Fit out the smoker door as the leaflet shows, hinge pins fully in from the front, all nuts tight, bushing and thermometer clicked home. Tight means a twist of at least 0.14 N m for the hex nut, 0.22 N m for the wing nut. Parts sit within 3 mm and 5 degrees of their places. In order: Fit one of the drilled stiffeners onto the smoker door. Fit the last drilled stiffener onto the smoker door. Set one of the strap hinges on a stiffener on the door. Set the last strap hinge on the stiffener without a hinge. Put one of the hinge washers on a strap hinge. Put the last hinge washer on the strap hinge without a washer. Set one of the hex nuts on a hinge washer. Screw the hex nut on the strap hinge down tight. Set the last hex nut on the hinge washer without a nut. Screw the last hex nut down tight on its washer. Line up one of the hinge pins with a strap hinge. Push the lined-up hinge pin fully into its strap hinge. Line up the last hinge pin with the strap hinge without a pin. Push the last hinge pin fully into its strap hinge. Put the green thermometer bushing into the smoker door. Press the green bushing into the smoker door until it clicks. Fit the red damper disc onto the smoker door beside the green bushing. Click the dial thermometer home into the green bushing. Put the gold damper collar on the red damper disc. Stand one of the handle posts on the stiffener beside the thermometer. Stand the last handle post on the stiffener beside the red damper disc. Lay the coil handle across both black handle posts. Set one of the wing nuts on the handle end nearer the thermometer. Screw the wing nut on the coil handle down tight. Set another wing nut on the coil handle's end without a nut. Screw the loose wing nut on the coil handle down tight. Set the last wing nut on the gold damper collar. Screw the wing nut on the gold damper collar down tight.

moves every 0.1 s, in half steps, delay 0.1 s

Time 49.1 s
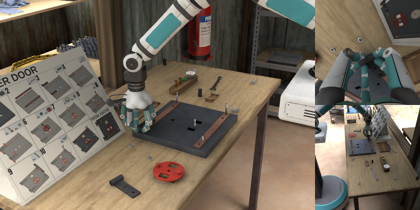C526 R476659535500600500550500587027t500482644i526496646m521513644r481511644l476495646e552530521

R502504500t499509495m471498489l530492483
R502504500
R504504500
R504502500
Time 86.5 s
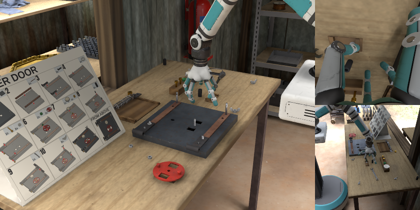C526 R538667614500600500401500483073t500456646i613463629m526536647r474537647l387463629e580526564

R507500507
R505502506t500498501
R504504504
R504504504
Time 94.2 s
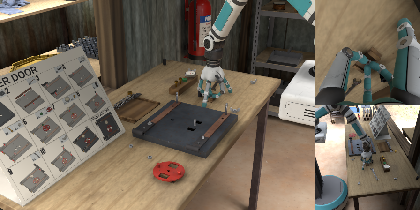C526 R552670620500600500427500568010t500487633i598468640m508510633r493511633l402468640e586526569

R500414496500498500500
R499394486500496500500
R490410447500494500500
R482444406500492500500i500500501l499500499
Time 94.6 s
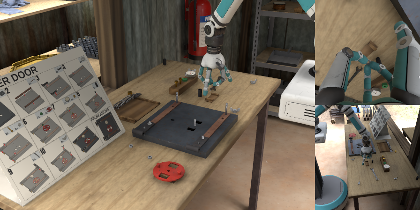C526 R552653619500600500426499567010t500487633i594469642m508510633r493511633l406469643e591515562

R476474382500492500500
R475490371498494500500
R475498369498494500500l501500500
R475500369498494500500
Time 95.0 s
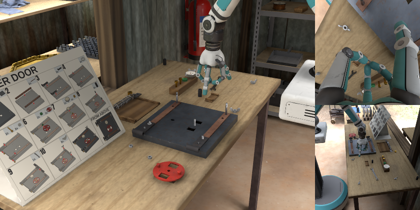C526 R547646596500600501422499563010t500487633i594469643m508510633r493511633l405469642e591504547

R475500369498492500500
R475498371500492500500
R475498371500494500500
R475500369498494502500
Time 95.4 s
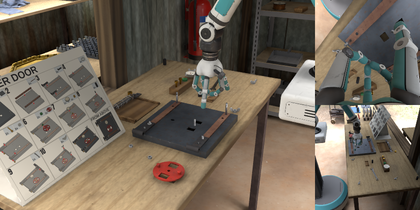C526 R541646568500600501419500559010t500487633i594469643m508510633r493511633l407469643e589499534

R475500369498494502500
R475500371498494500500
R475506373498492500500
R478518384498492502500
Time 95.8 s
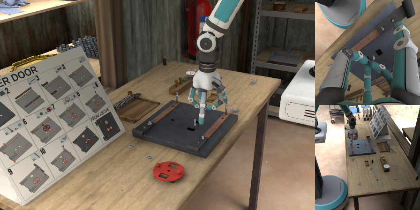C526 R535646539500600501417499555010t500487633i594469643m508510633r493511633l407469643e587497521

R486540425
R495556469496496500500
R499554494
R500538502
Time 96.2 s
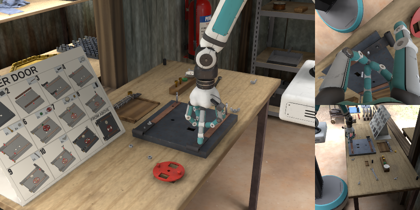C526 R532654522500600501414500551010t500487633i594469643m508510633r493511633l407469643e579501515

R502518502
R502504500
hold
hold
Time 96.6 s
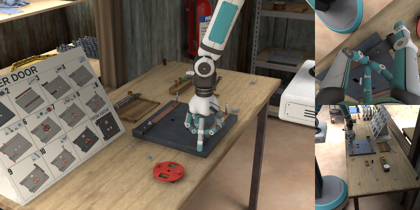C526 R532659522500600500414500551010t500487633i594469643m508510633r493511633l407469643e575504516

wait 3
R504500502
hold
R502498502
hold
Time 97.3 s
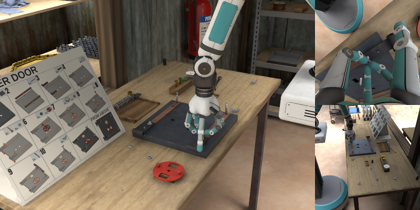C526 R532659522500600500414500551010t500487633i594469643m508510633r493511633l407469643e575504516

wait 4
R504504500
R504508500500500502500
R502510500
R502510500
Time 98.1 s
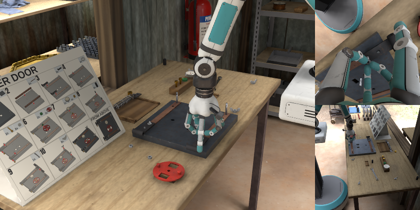C526 R532660522500600500414500551010t500487633i594469643m508510633r493511633l407469643e574505516

R502508500
R502506500
R502506500
R502506500
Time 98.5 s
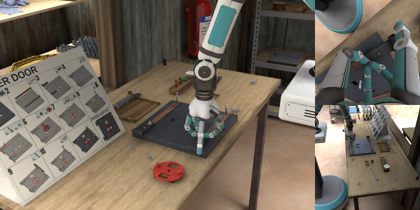C526 R532662522500600500414500551009t500487633i594469643m508510633r493511633l407469643e572506516

R502508500t500503497i502500499m497499498r501498499l498500499
R504508500i503499498l497499498
Ri504499497l496499498
Rt500503498m498498498r502498498l496499498
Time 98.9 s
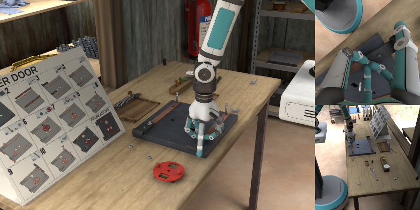C526 R532664522500600500414500551010t500488632i595469643m507511633r492511633l405469642e571507516

hold
Rt500502499i502499499l498499499
hold
hold
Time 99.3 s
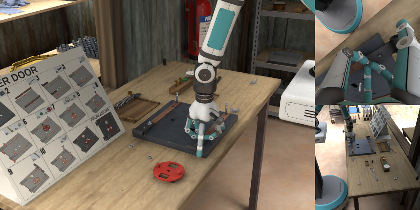C526 R532665522500600500414500551010t500488632i598468640m507511633r492511633l401468640e571507516

hold
hold
Rt500501499m499499499r501499499
R502498500500502500500t500500499m500499500r500499500
Rt500499500m500501500r500501500
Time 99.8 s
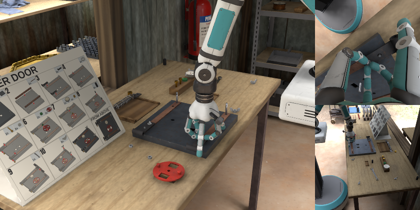C526 R532665522500600500414500551010t500488632i599468640m507511633r492511633l401467640e571507516

R502496500m501501500r499501500
R502484502t500498501i501500499m501502500r499502500l499500499
R498470500500506500500t500495501i507498495m503504500r497504500l493498495
R471468489500526500500t500492500i510497492m505506499r496506499l490497493
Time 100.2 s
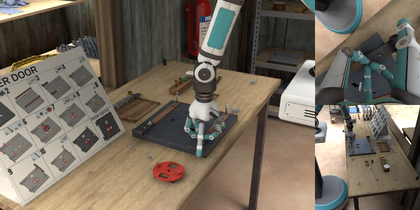C526 R532663522500600500414500552012t500487632i599468640m508512633r492512633l401467640e572507516

R440478479500548500500t500492500i510497492m505506500r495506500l490497492
R414490473500560500500i508497494l493498494
R398496467500566500500t500497500i505498496r498502500
R395498465500568500500m501501500
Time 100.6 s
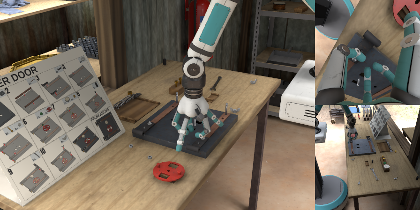C526 R520659518500600500434500575028t500478633i609464632m513518633r487518633l391465633e570507513

R395498465500570502500i501500499
R400498467500566502500
R408498470500560502500
R432508478500552502500l496499496
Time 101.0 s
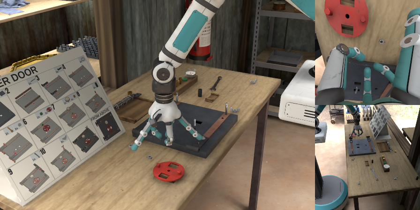C526 R496659510501600501479500598030t500477633i612464630m514519633r487518633l391465633e561517509

R457518486500540502500
R482524494500522502500
R498522500
R504514500
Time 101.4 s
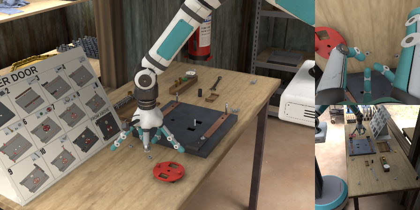C526 R485663507501600501509499600030t500477633i612464629m514519633r487518633l391465633e555524507

hold
R502498500
hold
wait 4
R504516502500488500500t500504500m498497500r502497500
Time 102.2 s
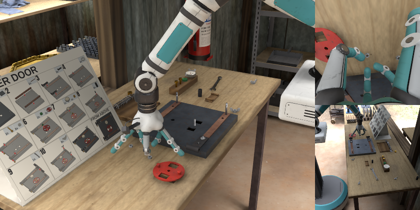C526 R485665507500600501509499600030t500477633i612464629m514519633r487518633l391465633e554526507

R504532502498476500500t500502499m499499499r501499499
R504532502498478500500t500504498i496501503m497496498r503497498l498499498
R504524500500486500500t500502500i501500500m499498500r501499500l496498496
R504516500500492502500t500502499i500500501m499498499r501498499l497499497
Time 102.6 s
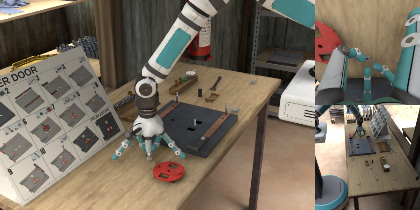C526 R486670507500600500497500600025t500480632i612464630m512517632r488516632l391465633e552529507

R504512500t500499501i502499498m500500501r500500501l496499496
R504506500500500500500t500501500i499500500m499499500r501499500l497499497
Rt500504498i498501502m497497498r502497498l499500499
Rt500501500i503499498m499500500r500499500l497499497
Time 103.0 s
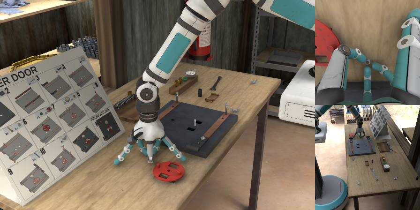C526 R486673507500600500493500600022t500481632i610464632m511515632r489515632l391465633e551531507

Rt500499501m500501501r499501501l496499496
Rt500499502m500500502r500500502
Rt500504501m498497501r502497501
Rm497496500
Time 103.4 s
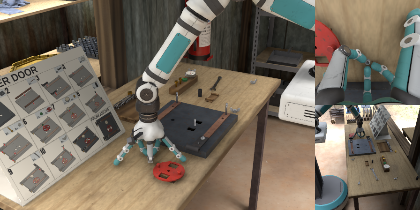C526 R486673507500600500493500600020t500482632i612464630m510515633r489515632l391465633e551531507

Rt500505500m497495500r503496500
Rt500505500m497495500r503496500
Rt500505500m497495500r503496500
Rt500499500m500500499r502498500
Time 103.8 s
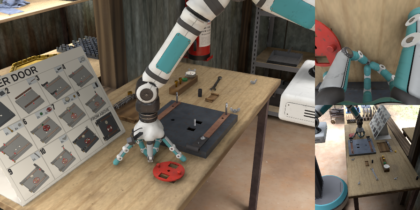C526 R486673507500600500493500600010t500488633i613463629m507510633r492511633l391465633e551531507

Rt500502497i499500501m498498497r502498497l497499497
Rt500504496i495502504m497497496r502497496l500499500
Rt500504498i494502505m498498498r501498498l503500502
Rt500503498i494502505r501499498l503501502
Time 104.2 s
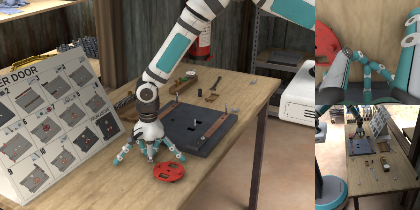C526 R486673507500600500493500600009t500487633i611464630m507510633r493510633l391465633e551531507

Ri495502504l503501502
Ri495502504l505502503
R502498502i495502504l506502504
R502488502i495501503r501498499l506502504
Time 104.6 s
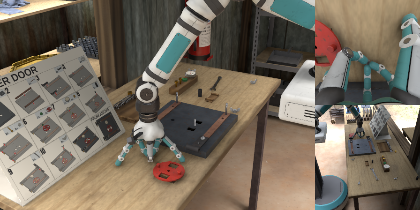C526 R486673507500600500493500600009t500488633i605466636m507510633r492510632l395466636e551531507

R502476500i496501503m499497498r501499499
R502458500500498500500l501501501
R504446500500490500500i500500501m499498499l499500500
R502442502500462500500i501500499
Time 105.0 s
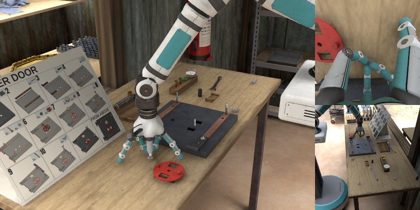C526 R486668507500600500493500600009t500488632i600467639m507509633r492510632l401468639e552528507

R504446504500430500500l499499499
R501456514500416500500
R502468524500414500500
R501482536500414500500
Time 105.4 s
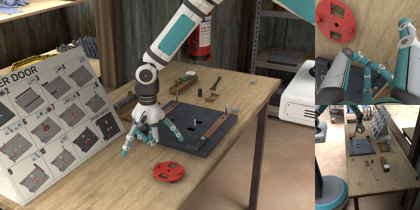C526 R486657508500600500451500587009t500488632i600468639m507510633r492510632l399467639e557521508

R502492546500412500500
R502496552500412500500
R502498552500414500500
R502498552500414500500
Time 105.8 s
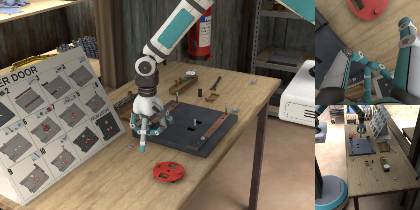C526 R485655518500600500408500539009t500488632i601467638m507510633r492510632l399467638e558520513

R502498552502414500500
R502498552502412500500
R502498552500412500500
R499498554500414500500
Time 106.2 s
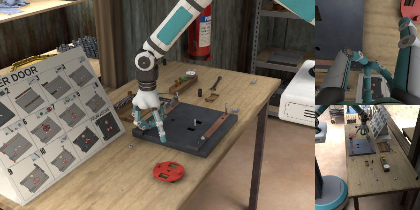C526 R485655529500600500403500475009t500488632i601467638m507510633r492510632l399467638e558521518

R500498552502414500500m498498498r501499500
R502498552502414500500
R502496552500412500500
R502498552500414500500
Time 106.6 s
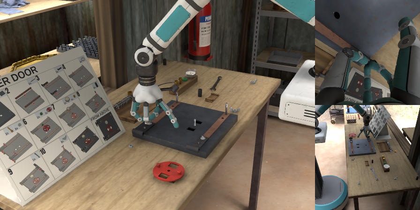C526 R485655540500600500438500422009t500488632i601467638m507510633r492510633l399467638e558523524

R502500548500418500500
R501508534500438500500
R502518518500464500500
R504514504502484502500
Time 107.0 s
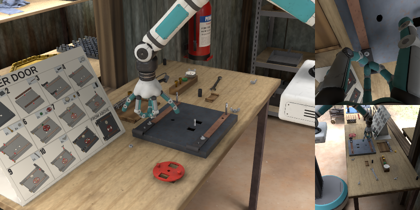C526 R484656550500600500490500400009t500488632i601467638m507510633r492510633l399467638e557525529

R504502500502494502500
R502496500
hold
hold
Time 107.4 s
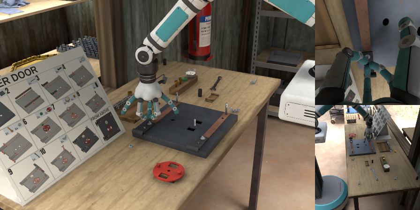C526 R484658551500600500498500400009t500488632i601467638m507510633r492510633l399467638e557526529

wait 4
R504504500498500500500
R504510498
R504512498
R502510500
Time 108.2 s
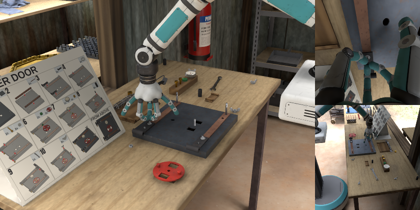C526 R485659551500600500498500400009t500488632i601467638m507510633r492510633l399467638e556527529

R502508500
R502506500t500501499m498497497
R504504500
R502504500
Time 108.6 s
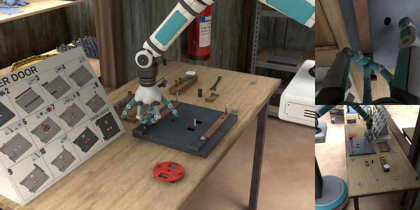C526 R484662550500600500498500400009t500488632i601467638m507510633r492510633l399467638e555528529

Rr502499498
hold
hold
R502498500500502500500
R502498500500508500500
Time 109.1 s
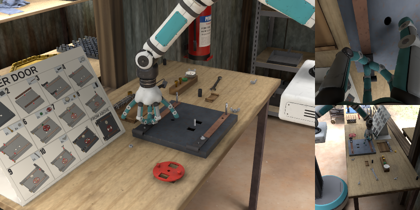C526 R485662550500600500498500400008t500488632i601467638m508509632r493510632l399467638e555529529

R502498500500526500500
R502498502500548500500
R502498502500574500500t500502499r500498499
R502498500500594500500
